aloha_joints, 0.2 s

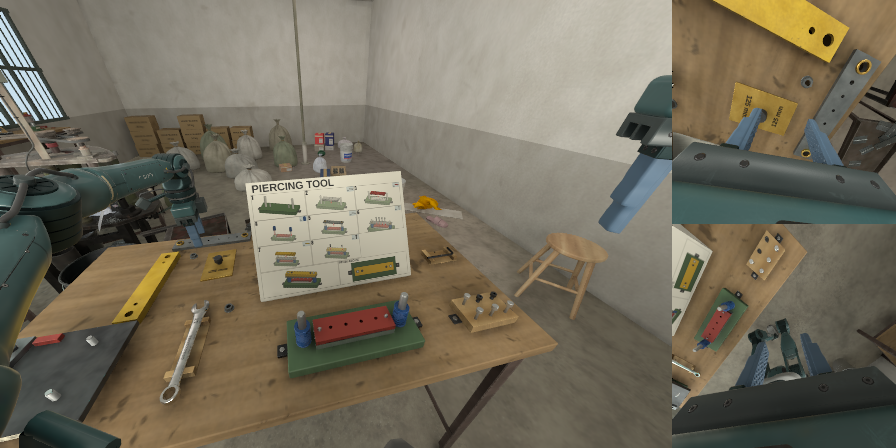R joints 141 50 -103 102 -53 108 65, 367 -235 359, 0 0 -100, -18 -98 0, 46. L joints 102 49 -122 38 -66 82 -68, 551 542 94, 1 -1 -100, 81 59 1, 62. Torso joints 373. Base. Camera 116 21 473, 83 20 -53, 23 -97 0
[1.786, 0.853, -2.137, 0.670, -1.157, 1.431, -1.193, 0.56, 2.454, 0.872, -1.805, 1.780, -0.923, 1.891, 1.132, 0.42, 0.373, 0.000, 0.000, 0.000]

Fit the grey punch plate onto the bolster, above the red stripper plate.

[1.787, 0.853, -2.137, 0.671, -1.157, 1.430, -1.193, 0.56, 2.454, 0.872, -1.805, 1.779, -0.923, 1.891, 1.131, 0.42, 0.373, 0.001, 0.026, -0.029]
